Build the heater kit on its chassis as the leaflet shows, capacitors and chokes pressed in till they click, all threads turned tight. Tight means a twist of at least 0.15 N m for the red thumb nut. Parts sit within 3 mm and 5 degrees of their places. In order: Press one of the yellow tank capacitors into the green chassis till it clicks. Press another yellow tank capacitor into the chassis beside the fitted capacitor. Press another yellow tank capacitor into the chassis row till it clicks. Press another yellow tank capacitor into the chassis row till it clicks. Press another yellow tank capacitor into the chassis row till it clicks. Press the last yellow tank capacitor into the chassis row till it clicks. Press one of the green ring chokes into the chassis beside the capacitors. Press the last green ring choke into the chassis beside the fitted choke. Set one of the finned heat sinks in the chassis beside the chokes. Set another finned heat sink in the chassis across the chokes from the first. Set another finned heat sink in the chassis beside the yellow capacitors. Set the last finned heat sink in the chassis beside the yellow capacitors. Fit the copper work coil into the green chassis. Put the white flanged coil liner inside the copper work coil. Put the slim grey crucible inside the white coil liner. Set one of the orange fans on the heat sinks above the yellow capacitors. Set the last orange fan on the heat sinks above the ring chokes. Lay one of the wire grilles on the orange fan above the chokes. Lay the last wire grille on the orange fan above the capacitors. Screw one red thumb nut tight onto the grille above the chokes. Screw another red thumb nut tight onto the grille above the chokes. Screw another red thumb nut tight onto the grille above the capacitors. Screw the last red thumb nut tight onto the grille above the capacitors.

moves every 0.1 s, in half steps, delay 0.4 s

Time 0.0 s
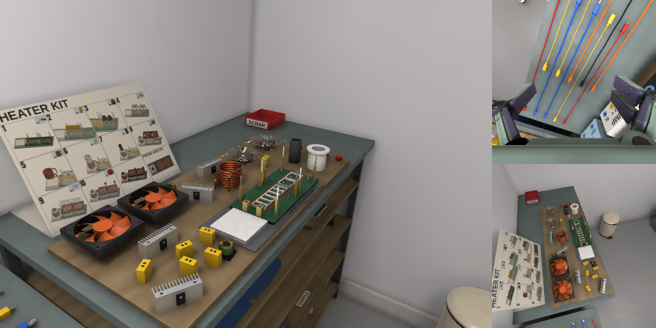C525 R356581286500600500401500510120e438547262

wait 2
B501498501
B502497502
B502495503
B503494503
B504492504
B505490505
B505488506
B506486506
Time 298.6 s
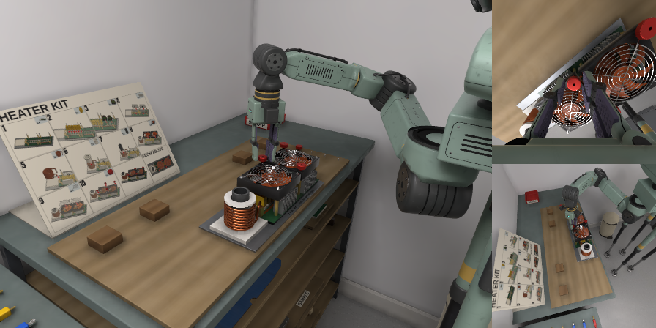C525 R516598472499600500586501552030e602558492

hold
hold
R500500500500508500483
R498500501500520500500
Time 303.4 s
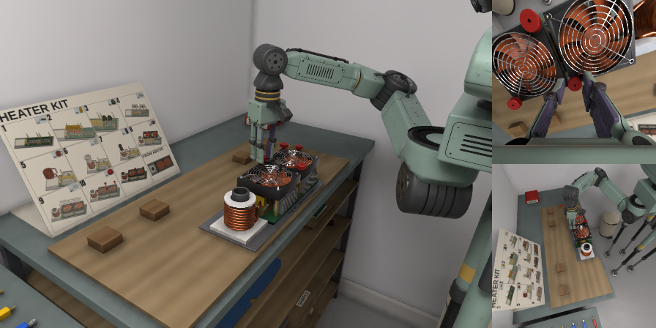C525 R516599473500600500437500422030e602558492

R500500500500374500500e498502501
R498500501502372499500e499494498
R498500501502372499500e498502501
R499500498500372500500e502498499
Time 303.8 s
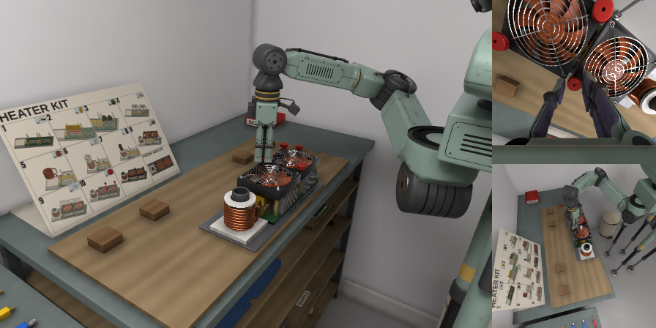C525 R516598473499600500520500402030e602558492

R499500498500372500500e496506502
R500500500500374500500e502496499
R499500498500372500500e501504502
R502500499500372500500e504494498
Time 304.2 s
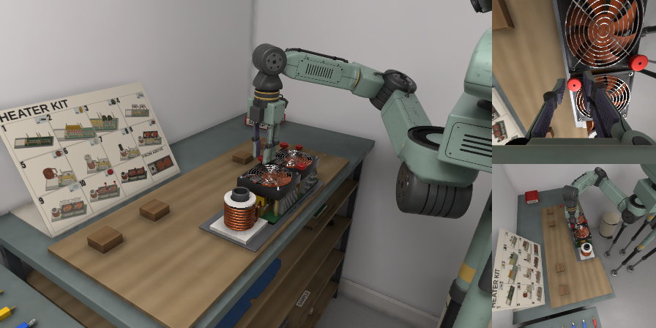C525 R516599473500600500589500455030e601558492

R501500497501374502500e501506502
R502500499501370502500e504496498
R500500500500380500500e498504501
R500500500500426500500
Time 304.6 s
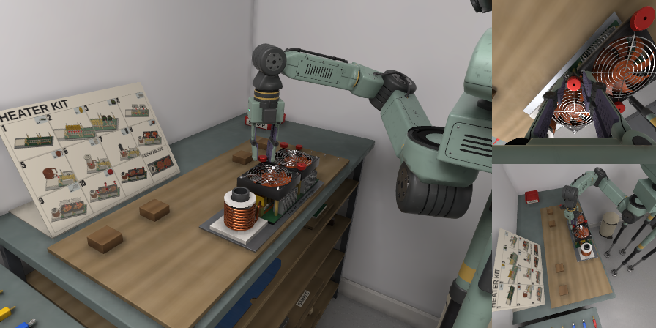C525 R516598472500600500592500540030e601558492

R500500500500468500500
hold
hold
R500500500500510500483
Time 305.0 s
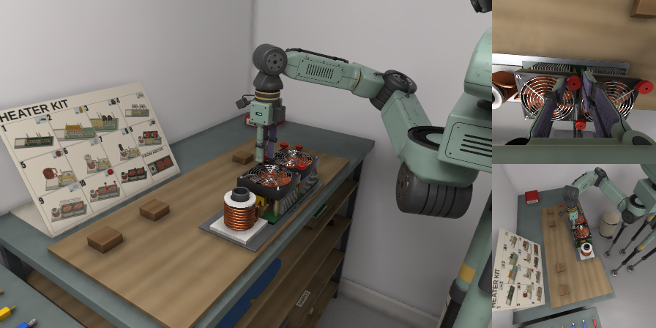C525 R516598472500600500537500593030e601559492

R500500500500520500500
R500500500500542500500e504482494
R500500500500566500500
R498500501500596500500e511460486
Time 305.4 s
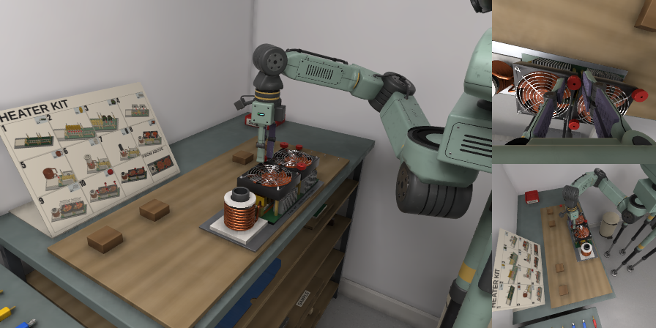C525 R516598472500600500536500593030e601560492

R498500501500616500500e513450480
R499500503500626500500e510460484
R499500503500628500500e505480491
R501500502500628500500e500500500
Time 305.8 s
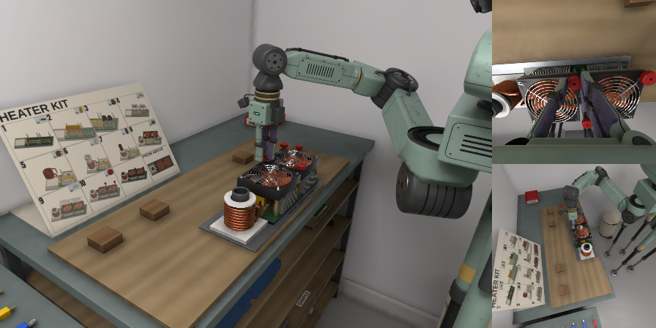C525 R516598472500600500573500569023e603555491

R502500504500628500500
R502500504500626500500e501502502
R504500503500628500500e502500499
R504500503500626500500e501504502
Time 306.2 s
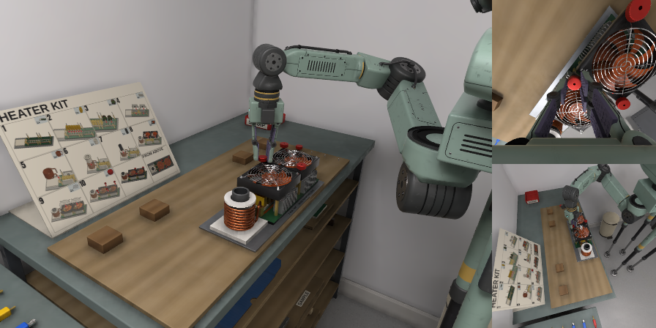C525 R515599472500600500599500487022e604550489

R504500503500626500500e500510504
R505500502499626498500e501504502
R504500500499626498500e501504502
R504500500499628498500e503502501
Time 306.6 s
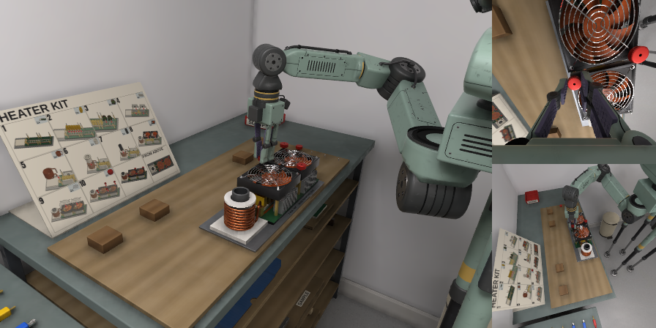C525 R515599473499600500551500414022e604549488

R504500500499628498500e502498499
R504500500497626499500e503502501
R504500498498626501500e504498498
R504500498498626501500e503504501
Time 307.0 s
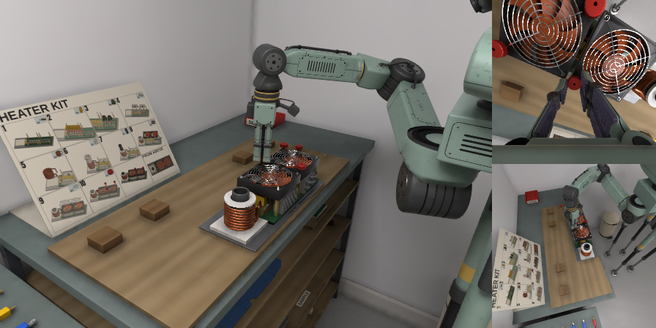C525 R515599473499600500466500406022e604550489

R504498498500628500500e502500499
R503498496497628499500e501504502
R503498496498626501500e501504502
R501498497498628501500e502496499
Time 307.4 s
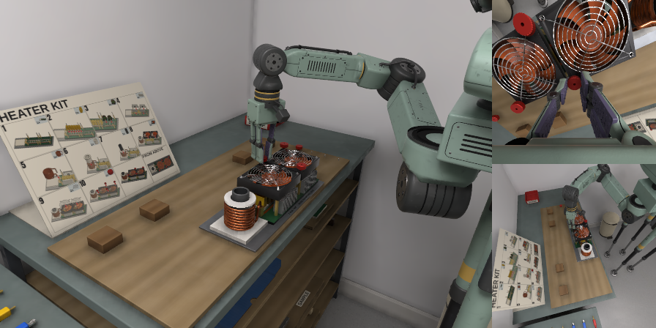C525 R516599473499600500405499468022e604550489

R501498497500618500500
R501498497500578500500
hold
hold
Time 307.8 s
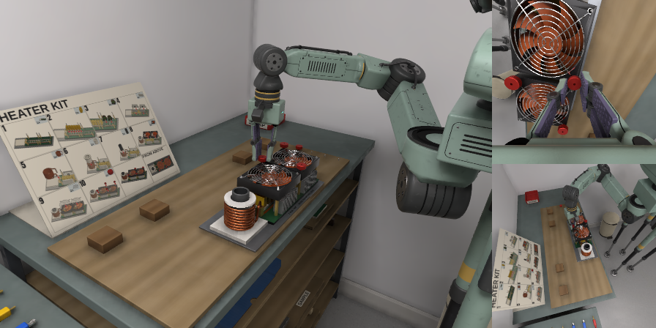C525 R516599473500600500416500554022e604550489

R501498497500500500500
hold
hold
R501500497500492500510
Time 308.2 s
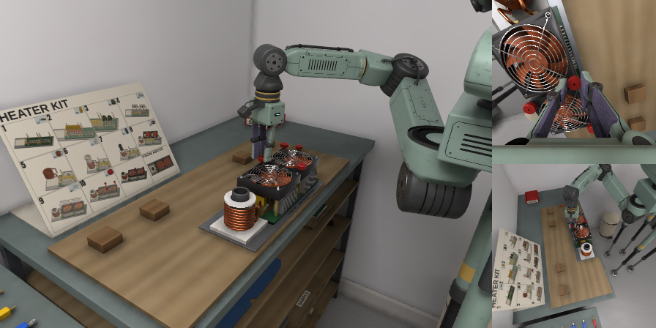C525 R516599473500600500439499579022e605547487

R502500499500480500508
R500500500500456500500
R498500501500432500500
R500502500500404500500e490540516
R501500502500384500500
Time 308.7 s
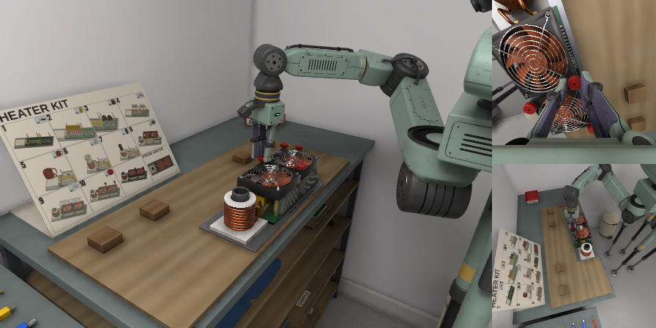C525 R516599472500600500437500577026e605548488

R501500502500374500500e485546516
R498500501500374500500e492518506
R498502501502376499500e496504502
R500500500502374499500e501490497
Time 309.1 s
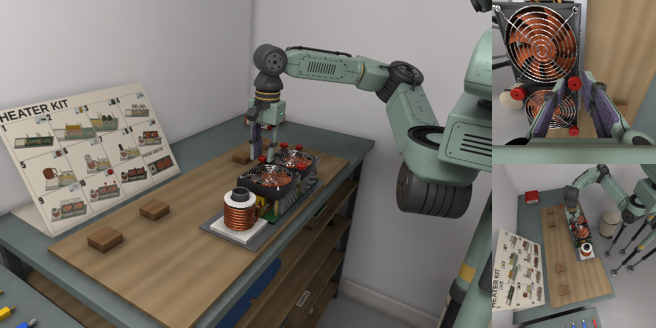C525 R516599472499600500406499534030e603556491

R500500500500374500500e498502501
R501500502500372500500e502498499
R498500501500372500500e497510504
R498500501500374500500e500498500
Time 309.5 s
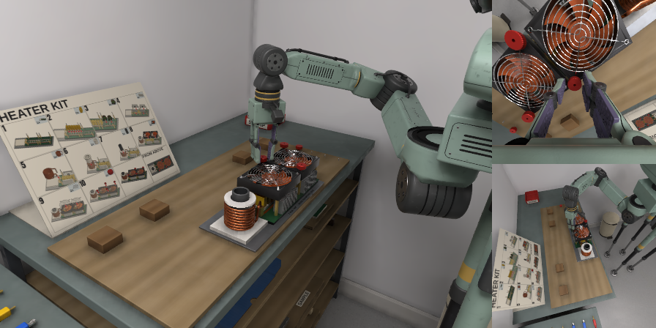C525 R516599473500600500414500448030e602558492

R498500501500374500500e499494498
R500500500503376501500e501494497
R499500498501372502500e500500500
R499500498500372500500e498502501
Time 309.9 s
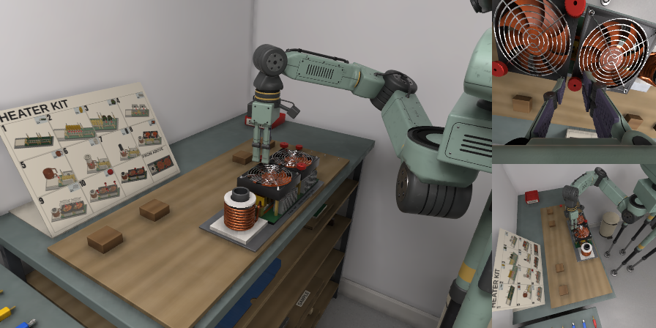C525 R516599473500600500488500401030e602559492

R500500500500374500500e498502501
R500500500500372500500e498502501
R500500500500374500500e501492497
R499500498500376500500e500500500
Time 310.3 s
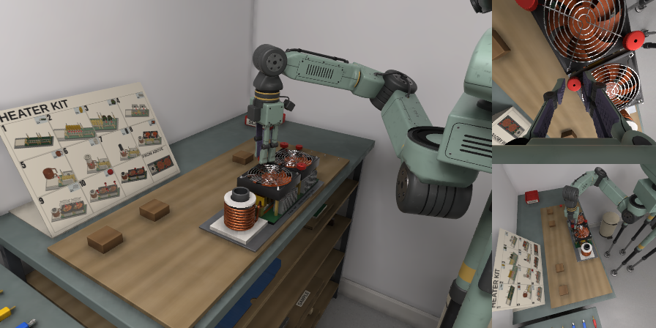C525 R516599473499600500569500428030e602558492

R499500498501374502500e502498499
R500500500501374502500e501506502
R502500499502374499500e502498499
R502500499500382500500e498504501
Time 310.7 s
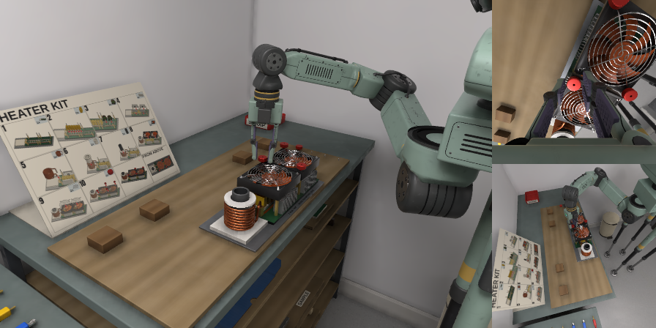C525 R516599473500600500600500509030e602558492

R500500500500424500500
R500500500500470500500
hold
hold
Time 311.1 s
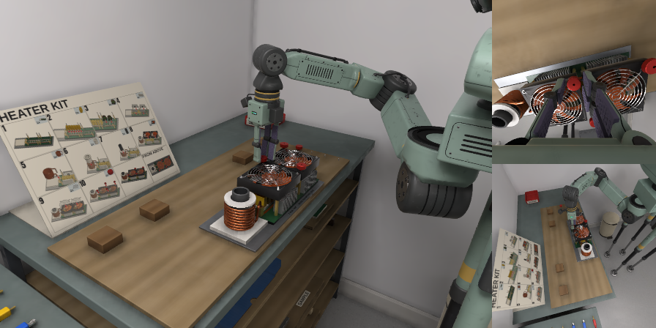C525 R516599472500600500555500583030e602558492

R500500500500508500483
R500500500500520500500
R500500500500544500500e508480494
R500500500500568500500
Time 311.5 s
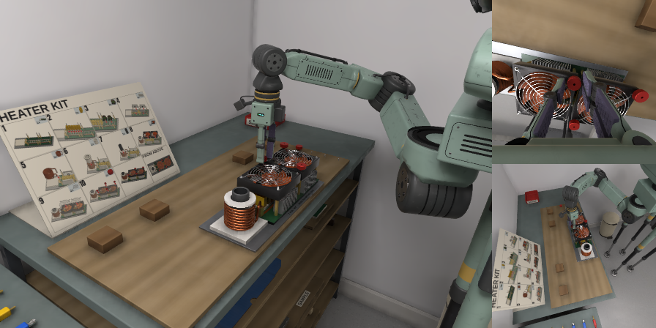C525 R516599472500600500535500594030e601559492

R500500500500596500500e513460485
R500500500500614500500e513452480
R500500500500626500500e507470488
R500500500500628500500
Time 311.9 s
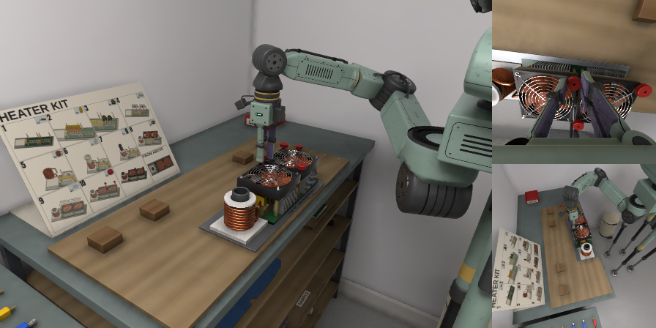C525 R516599472500600500554500584023e602556491

R500500500500626500500e500500500
R501498502500628500500e500500500
R501498502498624501500e501504502
R501498502498626501500e503502501
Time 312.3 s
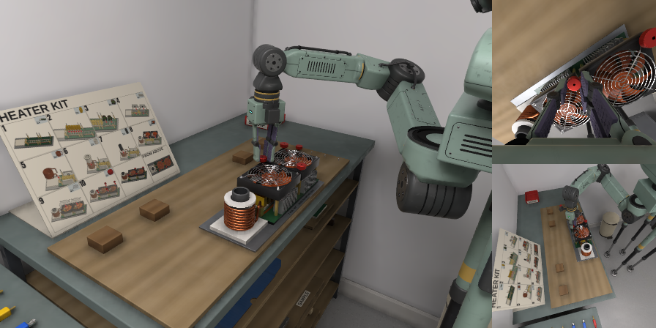C525 R516599473500600500598500520022e604550489

R501498502500628500500e502498499
R503498501500628500500e500502500
R503498501500628500500e504496498
R503498501500626500500e500500500
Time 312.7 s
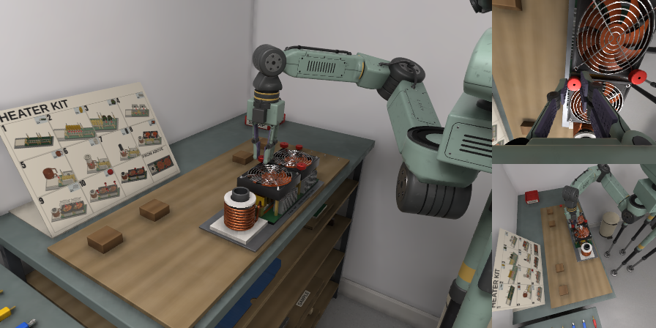C525 R516599473500600500578500437022e604550489

R503498501499630498500e500500500
R503498501499628498500e502498499
R503498501500626500500e501502502
R503498501500630500500
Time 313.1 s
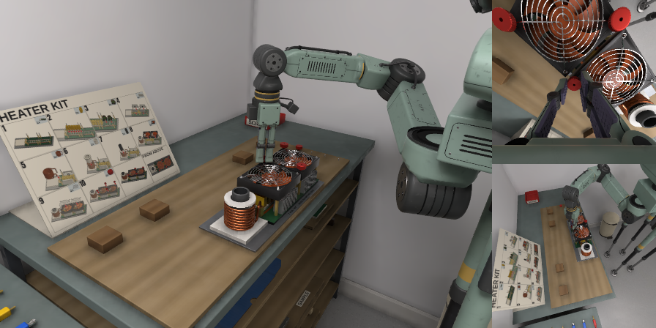C525 R516599473499600500500500400022e604550489

R502498499498628501500e503502501
R502498499498626501500e502502499
R502498499498626501500e503504501
R502498499500626500500e501502502
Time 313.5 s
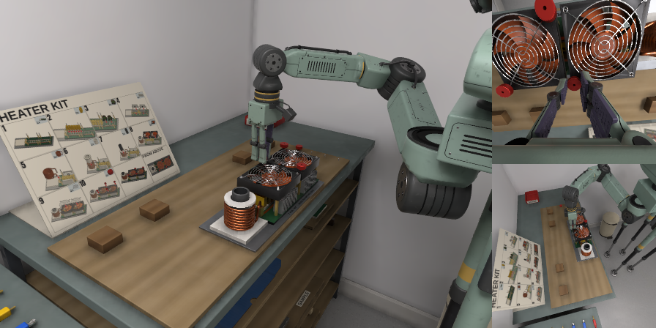C525 R516599473500600500421500439022e604549488

R502498499500626500500e502496499
R502498499500618500500
R502498499500576500500
R502498499500530500500
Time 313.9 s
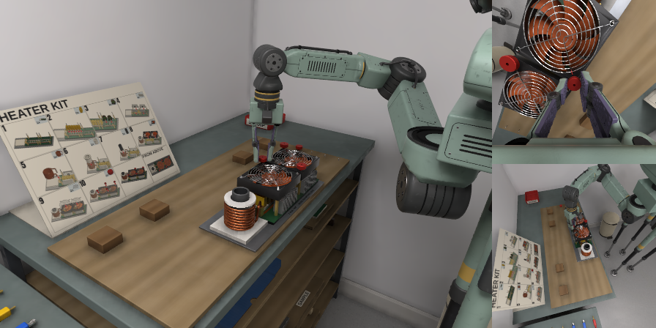C525 R516599473499600500403500524022e604550489

hold
hold
R502498499500492500510
R502498499500480500508
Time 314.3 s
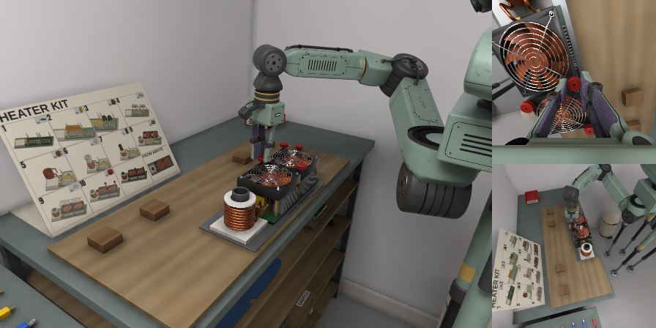C525 R516599472500600500439500579022e605547487

R502500499500456500500
R500500500500430500500
R500502500500404500500e492538515
R501500502500386500500
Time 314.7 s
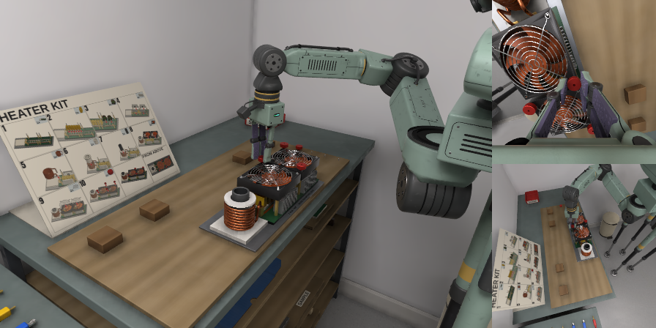C525 R516599472500600500437500578025e605547487

R501500502500378500500e488546517
R500500500500376500500e489526510
R500502500502376499500e493510503
R500500500502376499500e497498499
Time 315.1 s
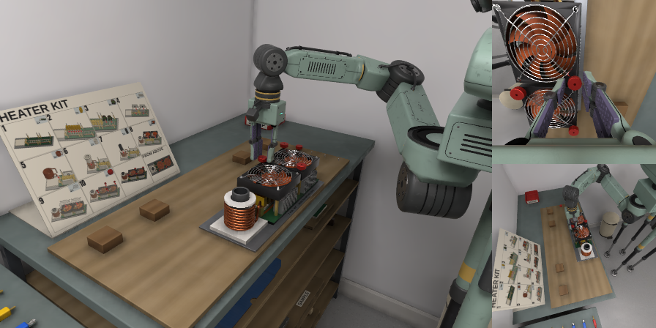C525 R516599472499600500406499535030e603555491

R498500501500378500500e498502501
R498500501500378500500e501490497
R498500501500374500500e498502501
R500500500500376500500e502496499
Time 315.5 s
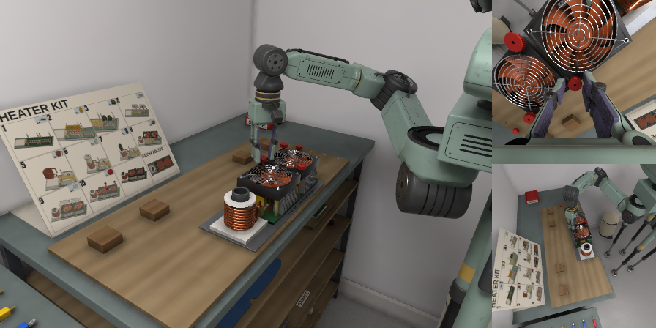C525 R516599473500600500414500449030e602559492

R498500501500378500500e499506503
R500498500503376501500e504494498
R499500498501378502500e498506501
R500500500500378500500e499496498
